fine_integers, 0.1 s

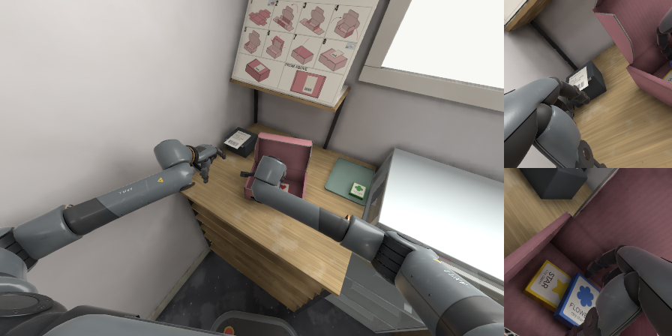R 599 -16 786, -1 -12 -99, 99 -15 1, 52, tips 17 0 124, 28 93 125, 6 44 74, -13 40 66. L 588 218 863, 17 -5 -98, -95 27 -18, 71, tips 17 13 122, 29 -105 124, 6 -44 74, -13 -40 67. Base. Camera 129 11 1375, 68 9 -73, 13 -99 0
59936,-1616,78625,23172,19867,-1366,5222,1670,-15,12369,2780,9312,12493,560,4401,7382,-1313,4037,6585,58799,21817,86266,-18242,24171,-2140,7087,1672,1299,12152,2898,-10516,12353,560,-4361,7447,-1307,-3993,6682,0,0,0

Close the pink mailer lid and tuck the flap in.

59902,-1619,78868,23158,19849,-1310,5237,1665,-26,12366,2716,9338,12485,560,4404,7470,-1333,4036,6609,58795,21802,86270,-18242,24171,-2141,7054,1641,1253,12151,2836,-10508,12324,560,-4360,7438,-1296,-3987,6681,1,-3,-2
